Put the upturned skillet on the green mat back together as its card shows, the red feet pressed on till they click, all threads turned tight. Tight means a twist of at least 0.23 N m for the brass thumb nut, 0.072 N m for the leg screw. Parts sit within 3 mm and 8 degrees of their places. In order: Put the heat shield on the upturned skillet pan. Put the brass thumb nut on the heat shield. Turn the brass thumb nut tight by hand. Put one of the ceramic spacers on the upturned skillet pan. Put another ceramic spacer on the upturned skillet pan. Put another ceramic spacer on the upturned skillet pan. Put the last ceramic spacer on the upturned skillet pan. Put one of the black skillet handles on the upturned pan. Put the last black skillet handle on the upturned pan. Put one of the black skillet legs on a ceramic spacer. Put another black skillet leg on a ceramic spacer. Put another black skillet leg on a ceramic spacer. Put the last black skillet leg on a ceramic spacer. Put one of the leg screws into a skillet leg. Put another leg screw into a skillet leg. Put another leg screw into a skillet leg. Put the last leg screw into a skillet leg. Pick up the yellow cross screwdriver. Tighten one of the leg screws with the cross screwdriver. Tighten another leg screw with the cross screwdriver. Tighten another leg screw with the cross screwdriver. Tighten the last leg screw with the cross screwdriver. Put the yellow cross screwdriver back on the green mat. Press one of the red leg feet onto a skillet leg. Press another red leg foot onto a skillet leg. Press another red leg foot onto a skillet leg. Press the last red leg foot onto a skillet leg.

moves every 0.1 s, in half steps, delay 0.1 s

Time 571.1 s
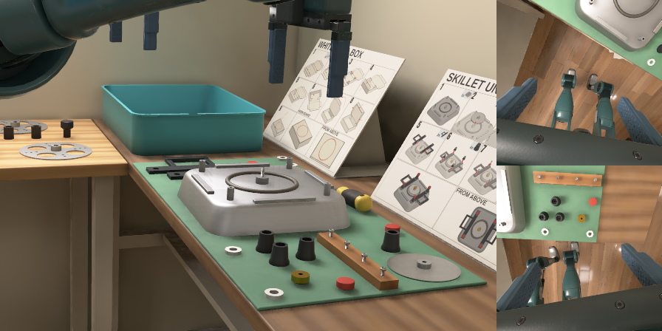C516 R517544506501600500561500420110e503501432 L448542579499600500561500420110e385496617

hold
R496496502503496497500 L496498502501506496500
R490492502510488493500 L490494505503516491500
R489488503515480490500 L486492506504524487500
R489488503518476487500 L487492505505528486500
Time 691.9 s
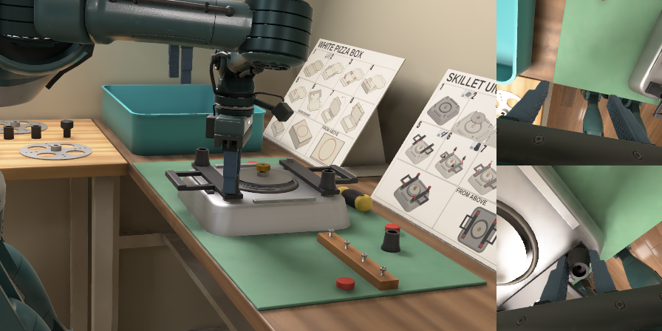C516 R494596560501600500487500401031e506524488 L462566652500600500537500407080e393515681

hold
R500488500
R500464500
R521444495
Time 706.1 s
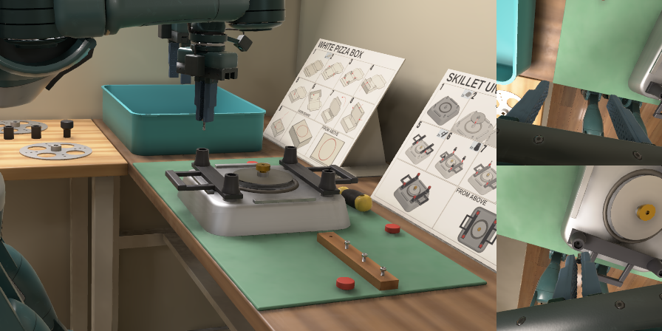C516 R479576603500600500579500439008e499517530 L462566652500600500537500407080e393516681

hold
hold
R500514500
R500528500
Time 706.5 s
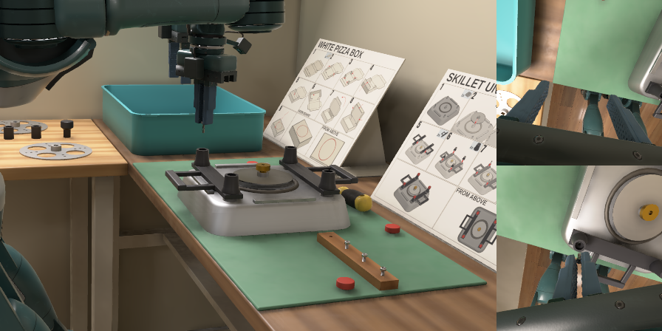C516 R479577603500600500579500439008e499517530 L462566652500600500537500407080e393516681

R500536500
R500536500
R499532499
R500526500
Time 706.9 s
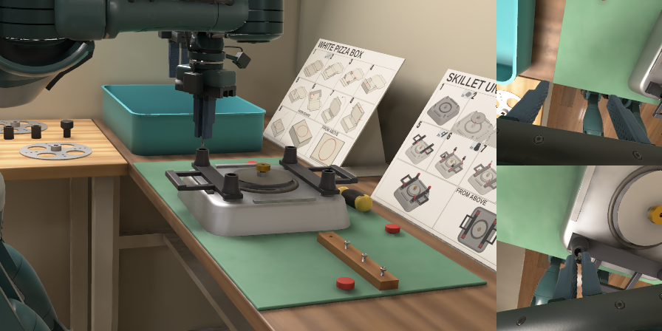C516 R479585603500600500579500439008e499521530 L462566652500600500537500407080e393516681

R501518499
R500510500
R500504500
hold
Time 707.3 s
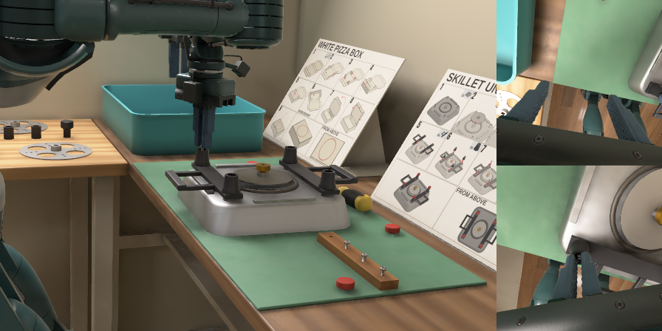C516 R479588603500600500579500439008e499523530 L462566652500600500537500407080e393516681

hold
R500504500
R500508500499500499510
hold
R500502500
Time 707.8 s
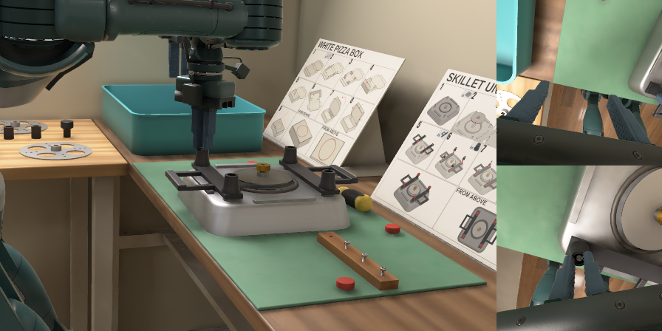C516 R479589603501600500579499439018e499523531 L462566652500600500537500407080e393516681

hold
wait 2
R510486490
R522472474501502501507
R545472446501510501500
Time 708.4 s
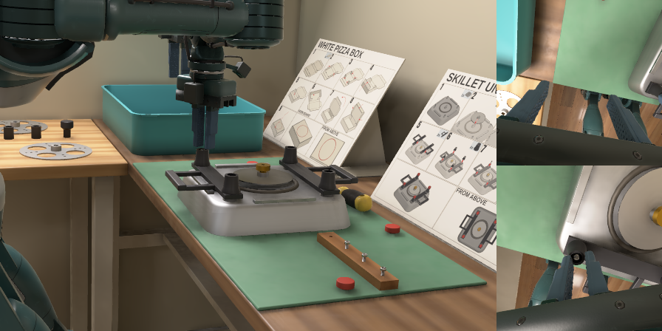C516 R480587601501600500579499439018e499523530 L462566652500600500537500407080e393516681

R565486421499520501500e530480415
R575498411499532501500
R577504408500540500500
R575508408499542499500
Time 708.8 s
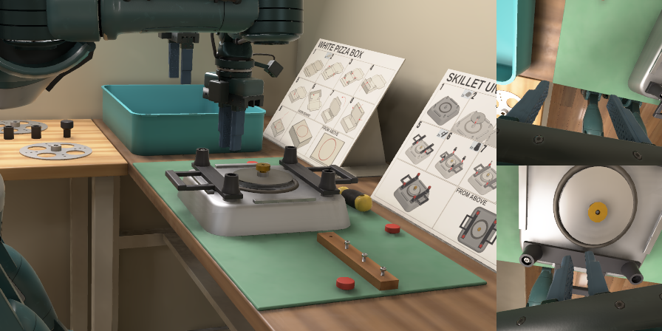C516 R494585585500600500567500426019e505519513 L462567652500600500537500407080e393516681

R577512405499542499500
R577512408500540500500
R575512408500540500500
R575512408500542500500
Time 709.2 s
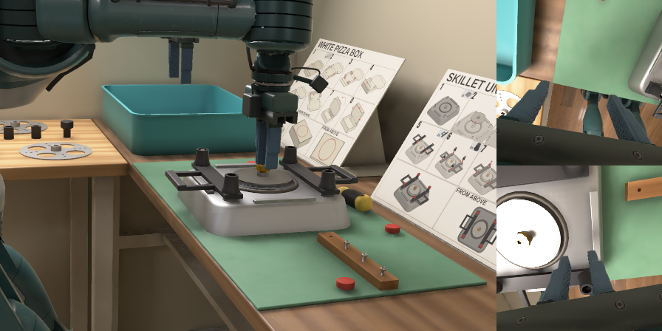C516 R510587565500600501541500409025e506520492 L462566652500600500537500407080e393516681

R577512408499542501500
R577512408499542501500
R577512408499542499500e484500441
R576512410499542499500e483498448
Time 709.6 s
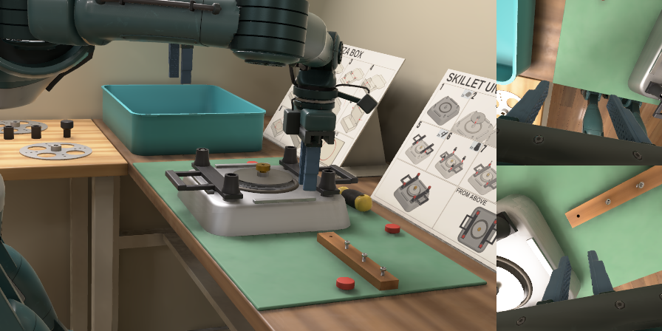C516 R527590545500600500510501401025e503522475 L462566652500600500537500407080e393516681

R575514411499538499500e484502458
R569518417500530500500
R561520426500520500500
R539524452499510499500
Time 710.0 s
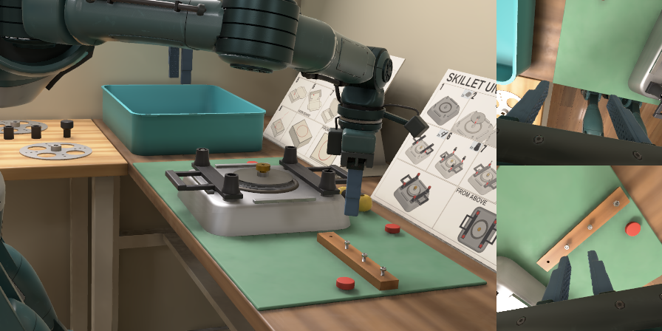C516 R542593526500600500485500401025e500522466 L462567652500600500537500407080e393516681

R520524475
R507516493
hold
hold
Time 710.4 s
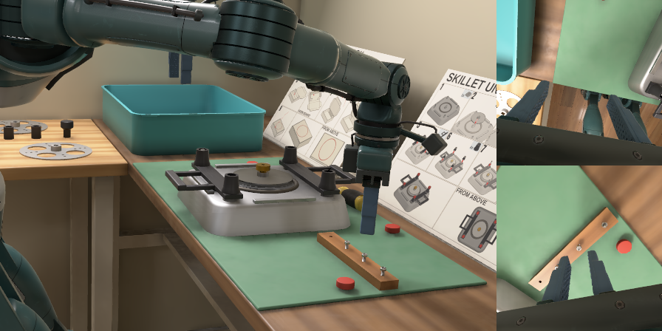C516 R546597521500600500482500402025e499524464 L462566652500600500537500407080e393516681

hold
R500516500
R500532500
R500542500
R499540501
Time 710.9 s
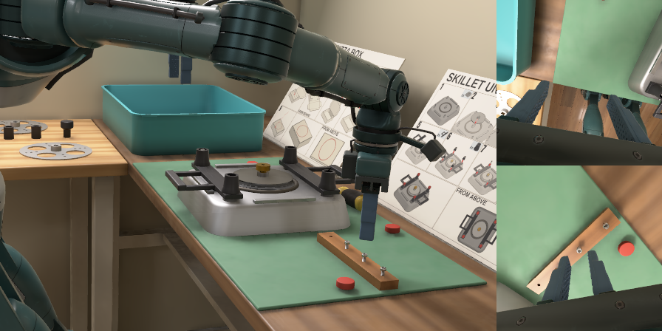C516 R546600521500600500482500402025e499526465 L462566652500600500537500407080e393516681

R499530501
R500520500501500499500
hold
hold
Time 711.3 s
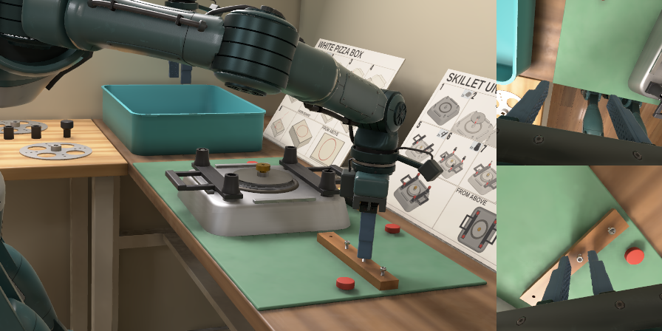C516 R546607521501600500482500402025e500529466 L462566652500600500537500407080e393515681

R500500500
R500500500500500500475
hold
hold
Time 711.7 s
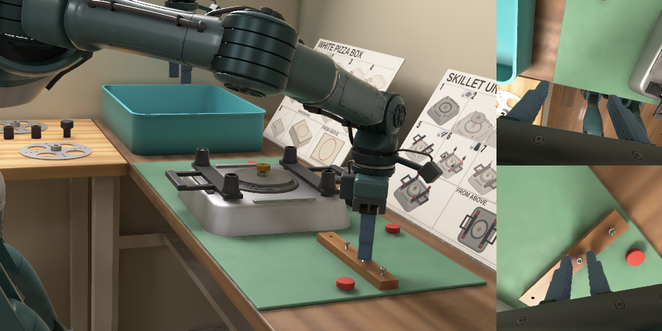C516 R546607521501600500482500402016e499529466 L462566652500600500537500407080e393516681

hold
hold
hold
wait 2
R500480500
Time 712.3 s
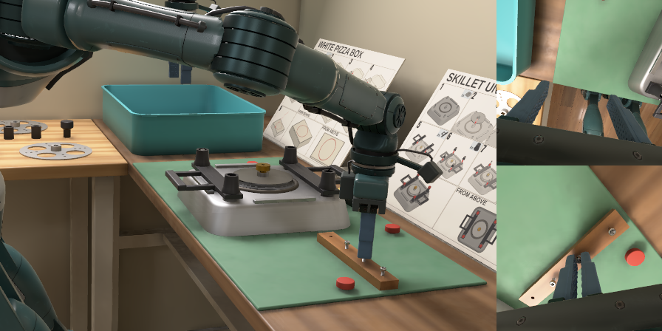C516 R546607521501600500482500402008e499529466 L462566652500600500537500407080e393516681

R499456507
R494434536500496500500
R487428567500490500500
R485432590500484500500e522468553
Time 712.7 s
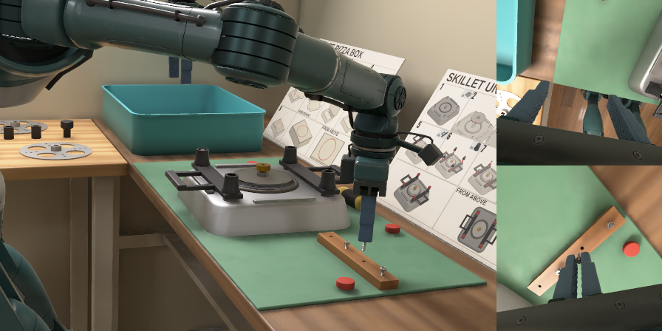C516 R546599524501600501483501401007e500526466 L462566652500600500537500407080e393515681

R481442600499480501500
R481448605500480500500
R481452605500480500500
R481454605500480500500
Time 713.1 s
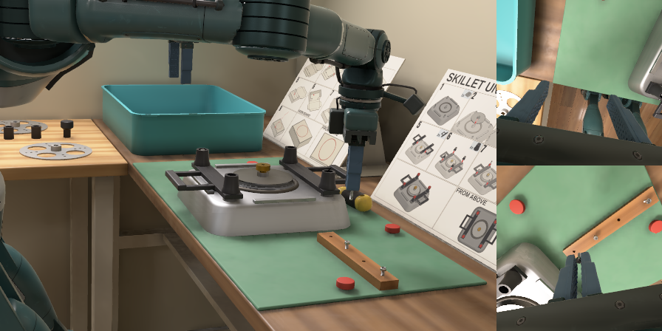C516 R542586545501600500497500400007e504520480 L462566652500600500537500407080e393516681

R480456607500482500500
R481462600501484499500
R483472585501488499500
R489494556
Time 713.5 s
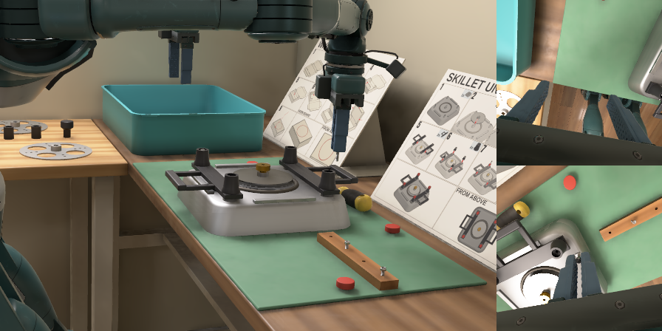C516 R538576567501600500510500401007e506517498 L462566652500600500537500407080e393515681

R495510528500498500500
R499512510
hold
R500500500
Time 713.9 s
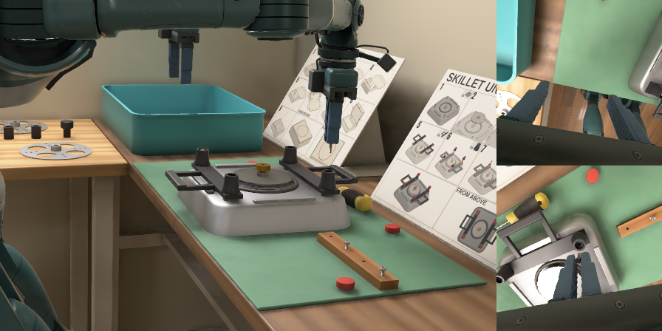C516 R536577575501600500513500401007e506517506 L462566652500600500537500407080e393516681

hold
R500502500
R500514500
R500528500
R500536500
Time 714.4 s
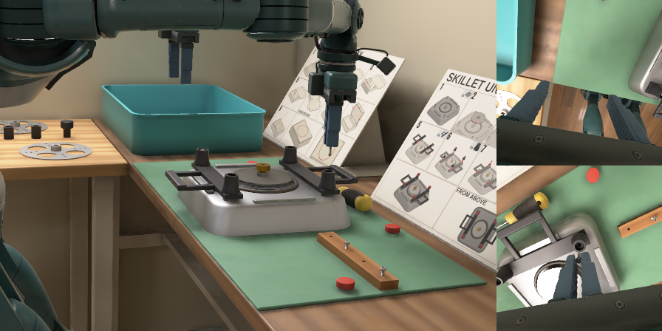C516 R536579575501600500513500401007e506518506 L462566652500600500537500407080e393516681

R500536500
R500532500
R500524500
R500518500
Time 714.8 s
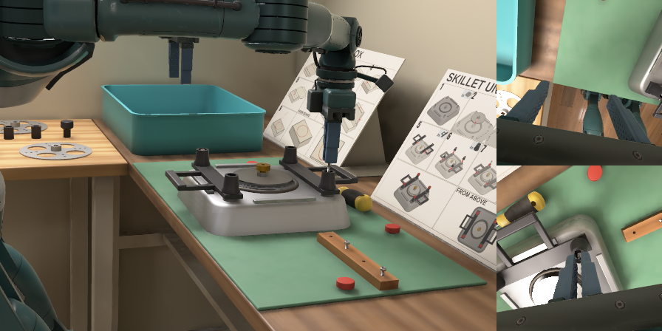C516 R536586575501600500513500401007e506521506 L462566652500600500537500407080e393516681

R500510500
R500504500
hold
hold
R500506500
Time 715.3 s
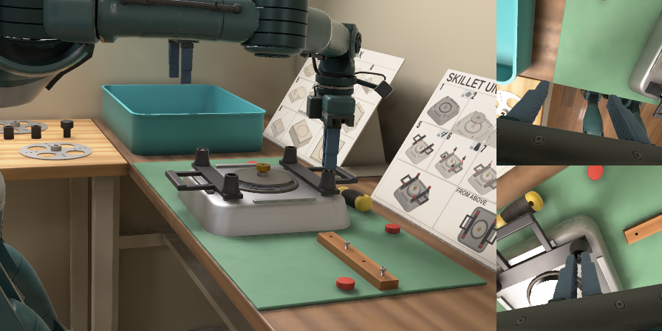C516 R536588575501600500513500401007e506523506 L462566652500600500537500407080e393516681

R500510500500500500511
R500508500
hold
hold
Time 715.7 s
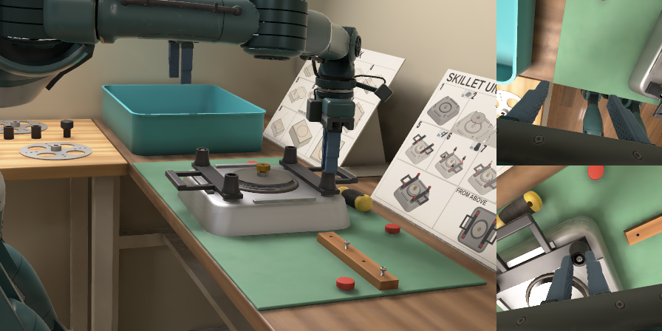C516 R536589575501600500513500401018e506523507 L462566652500600500537500407080e393516681

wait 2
R502484486
R509470464500502500507
R519472427500512500500
R523486396501522501500e501484408
